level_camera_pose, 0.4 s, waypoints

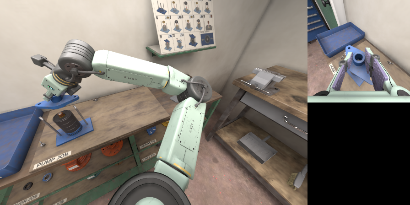R -383 239 312, -79 59 18, 22 0 97, 33. Base. Camera 487, 0 67 74, 100 0 0
R404560328421559518522500597033 B500500500

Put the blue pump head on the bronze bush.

R400565324419558504505500600023
